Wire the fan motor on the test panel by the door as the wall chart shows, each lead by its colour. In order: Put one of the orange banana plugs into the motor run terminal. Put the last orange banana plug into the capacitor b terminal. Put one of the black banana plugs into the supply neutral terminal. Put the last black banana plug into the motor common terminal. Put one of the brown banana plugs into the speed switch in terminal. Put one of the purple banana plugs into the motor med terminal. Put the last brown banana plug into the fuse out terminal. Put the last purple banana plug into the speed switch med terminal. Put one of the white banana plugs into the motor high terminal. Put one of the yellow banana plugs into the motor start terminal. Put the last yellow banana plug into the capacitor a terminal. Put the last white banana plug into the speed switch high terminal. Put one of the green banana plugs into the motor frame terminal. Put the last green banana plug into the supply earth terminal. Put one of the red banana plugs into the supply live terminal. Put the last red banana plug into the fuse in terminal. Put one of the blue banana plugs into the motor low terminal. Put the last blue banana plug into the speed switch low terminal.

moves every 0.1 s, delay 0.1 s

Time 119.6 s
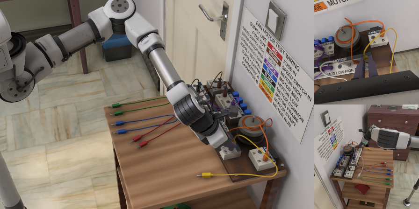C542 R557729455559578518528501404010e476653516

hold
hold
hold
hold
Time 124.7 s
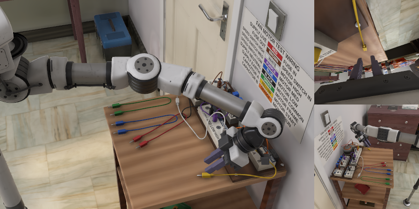C542 R536732437435576502499501400024e492672471

R500510500500502500500
R499517500500503500500
R500520500500504500500
R500519500
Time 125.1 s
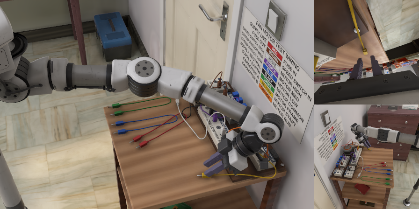C542 R536736437435576504496501400024e492674470

R500515499
R500510500
R500506500
R500503500
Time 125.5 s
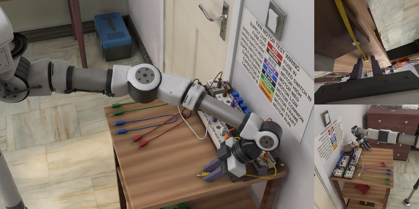C542 R536742437435576505494501400024e492678467

hold
R500502500500500500476
hold
hold
hold
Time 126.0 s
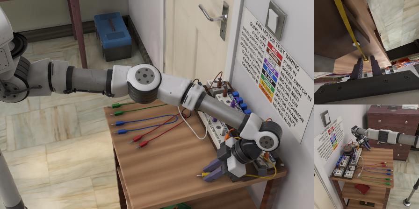C542 R536742437435576505494501400011e492678467

hold
hold
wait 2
R500493501
R500482501500500499500
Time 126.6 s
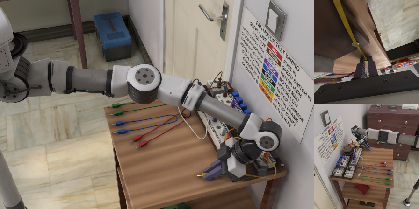C542 R536741437435576505494501400010e492678467

R502463501500499493500
R504451502500497486500e495451541
R510447506500495477500e488440551
R517454508500493470500e482441550
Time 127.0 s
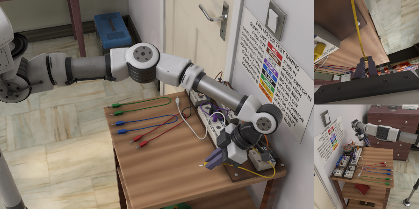C542 R537727438445583503496502400010e492667476

R527464511500492465500e478448546
R534474514501492464500e477457537
R538482515503492464500e479471532
R538489516504492464500e483488531
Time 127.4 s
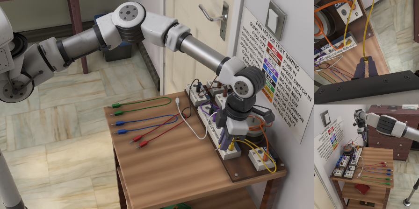C542 R548714442489599500507501400010e484646494

R538493515505492463500e486498529
R539495515506492463500e490504524
R538497513508492463500e494503514
R537502513508492465500e498500504
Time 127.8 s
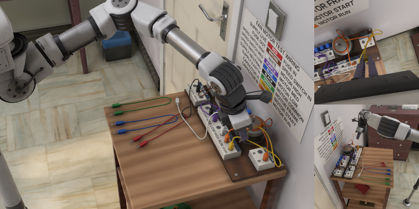C542 R564711448538592508519501402010e479643505

R534514512508493469500
R530525510507495474500
R520530506505497484500
R510527503
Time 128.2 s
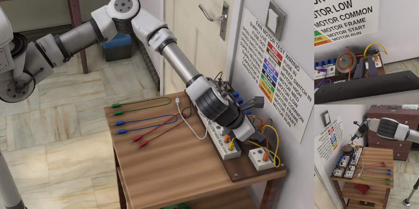C542 R576717452570569520527500404010e480646505

R503519502
R500513501
hold
hold
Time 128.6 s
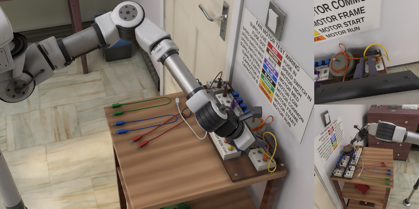C542 R578724452571567521528501404010e482651504

hold
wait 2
R500504500
R500508500
R500509500
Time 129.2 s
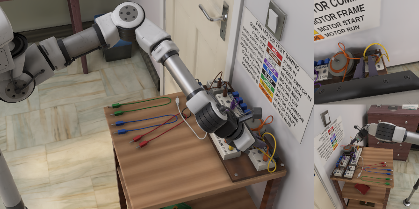C542 R578725452571567521528501404010e482651504

R500507500
R500506500
R500507500
R501508500
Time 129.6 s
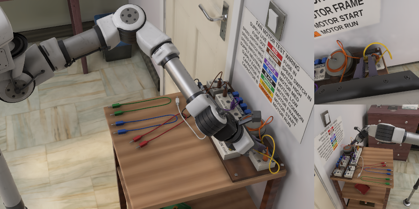C542 R578728452571567521528501404010e483653504

R501508500
hold
R501508500
hold
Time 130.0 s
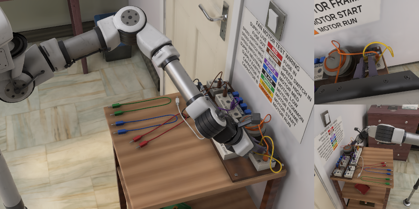C542 R578729452571567521528501404010e483654503

hold
R501508500
R500512500
R500517500
R500520500
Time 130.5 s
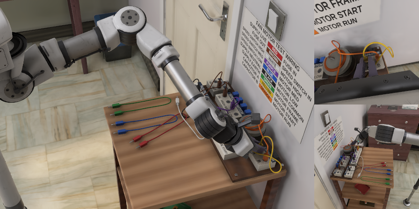C542 R578729452572566521528501404010e483654503

R500521500499500503500
R500522500
hold
hold
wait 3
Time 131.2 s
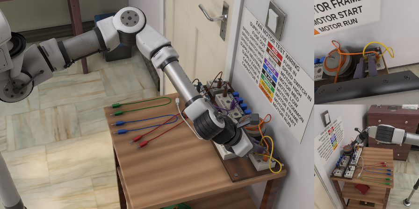C542 R578729452573565522528501404010e483655503

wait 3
R500520500500500501500
R499519500501500499500
R499519500501500498500
R498519499
R498519499500500502500
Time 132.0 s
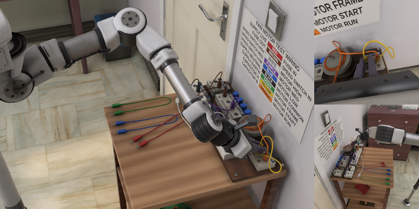C542 R578729452576561523528501404010e483656503

hold
hold
hold
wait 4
R497518499500501501500
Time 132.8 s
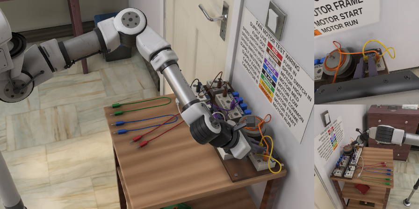C542 R578729452577560523528501404010e483656503

R497518499500501499500
R497518499500500499500
R496518499500500501500
hold
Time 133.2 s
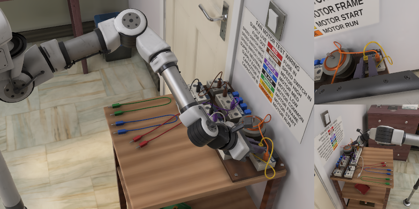C542 R578729452580555524528500404010e484657503

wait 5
R496518499
hold
R497518499498500508500
R499518500495500517500
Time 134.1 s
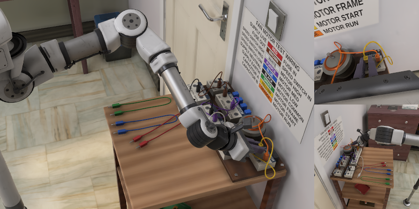C542 R578729452580554524528501404010e484657503

R500517500493500521500
R499512500495500516500
hold
R499508499499500505500
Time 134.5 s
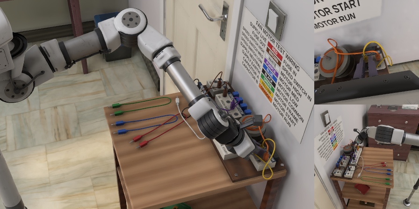C542 R578732452569570520528501404010e483656503

hold
hold
R499505500500500502500
R500502500500500501500
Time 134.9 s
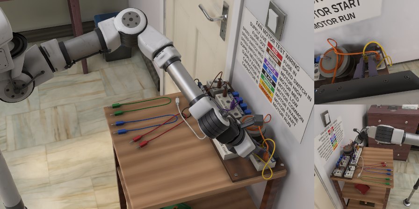C542 R578732452568570520528501404010e484656503

hold
hold
R500501500500500501510
R500501500500500501506
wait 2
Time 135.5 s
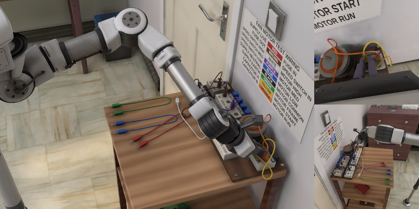C542 R578732452568570521528501404015e483655503

R500500500
hold
R500498500
R500497500
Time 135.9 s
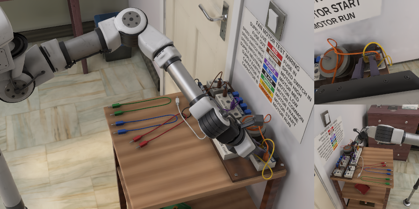C542 R578732452568570521528501404016e483655503

R500497500
hold
hold
hold
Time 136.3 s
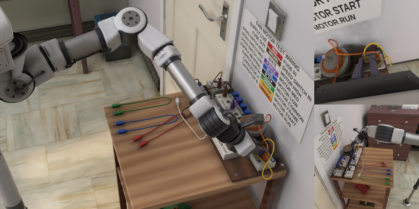C542 R578731452568570521528501404016e483655503

R500500500500500500484
hold
hold
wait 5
R500503500
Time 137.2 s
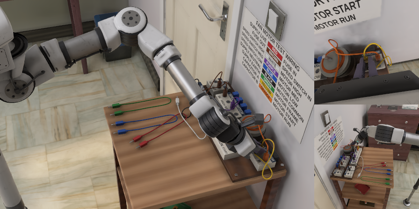C542 R578731452568571521528501404010e483655503

R500506500
R500510500
R501513500
R501514500
hold
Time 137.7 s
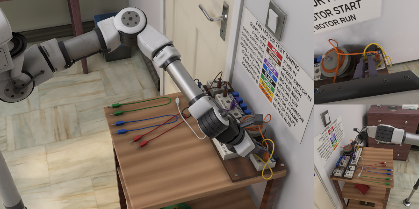C542 R578731452569569521528501404010e483655503

hold
R501515501
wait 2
R500508500
R500503500500500503510
R500501500500500502507
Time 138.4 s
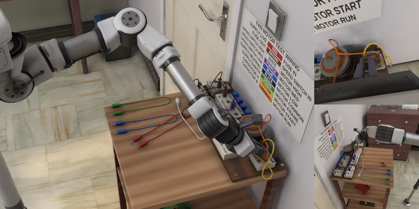C542 R578731452569569521528501404010e483655503

hold
hold
hold
hold
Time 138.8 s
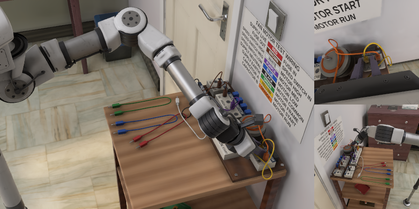C542 R578731452568570521528501404019e483655503

hold
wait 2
R495494499
R488487497
R477474495499498501500
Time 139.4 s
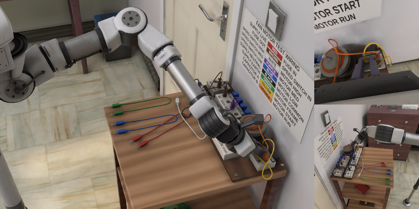C542 R578731452568570521528501404017e483654503

R469467495499494503500
R467467498497483506500
R469475502495471510507
R474484506492464512500
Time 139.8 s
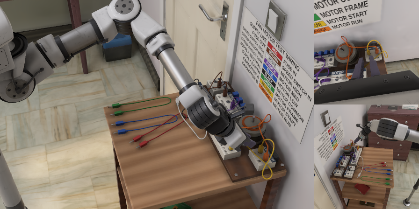C542 R567719451563573526537500407017e480645504

R478489508491462512500
R481493510489461511500
R483496512488461510500
R485498513487461508500
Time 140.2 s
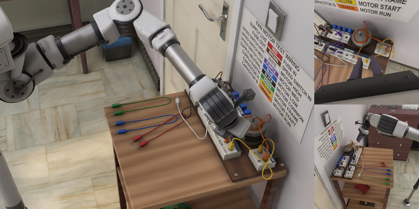C542 R558713454533585541578500437024e482644498

R487499515487462505500
R487500516486462503500
R488501518486462502500
R488501518485462500500
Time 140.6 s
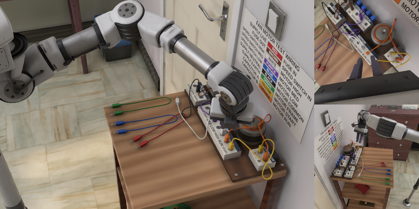C542 R552713460505594534599500485024e483648500

R489502518486462498500
R489501518486462495500
R488501518487462494500
R488501520488462492500
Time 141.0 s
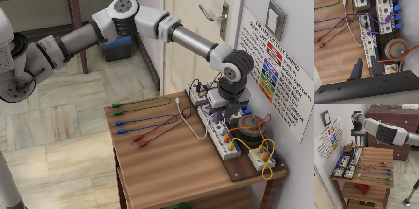C542 R548713467494599514593500537024e478650511

R488501520489462491500
R487501520490462489500
R487500520491462488500
R487501521493462487500
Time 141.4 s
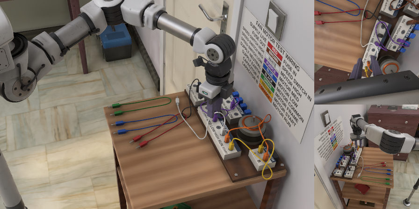C542 R543714475504600498562500579024e466650527

R486501521495462487500
R486501520497462487500
R485500520499462486500
R485501520501461486500e475496514
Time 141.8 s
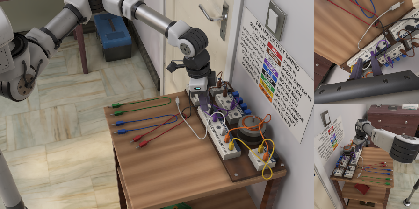C542 R538714483524597497514500599024e452646538

R484502521502461486500e482502511
R484502520504461486500e491498504
R484502520506462487500e499501501
R483502519508461488500e510506497
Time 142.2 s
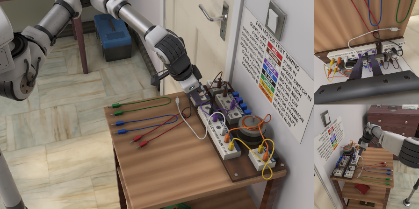C542 R531715492540589520456500590024e444644542

R484505519509461489500
R484507518511461491500
R484509516512461493500
R484513515513461494500e537501473
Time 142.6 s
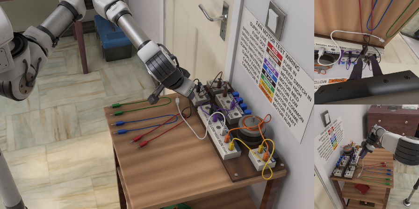C542 R525716499536580547420500561024e450645539

R485518514513463496500e537508473
R487526511512469497500e534511474
R491531508509476499500e529512477
R495528505505486500500e519508484
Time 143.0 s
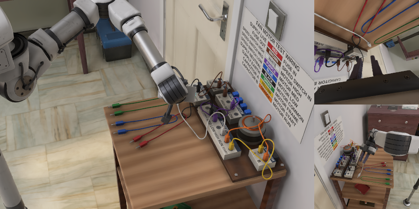C542 R519725505508567574401500512024e466649527

R498519502
R499509500
hold
hold
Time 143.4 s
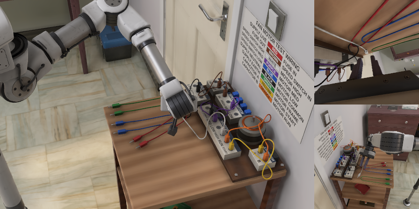C542 R518731506502565576400499503024e469651525

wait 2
R501502504
R501504510
R501506521500498500500
R500509529500497500500
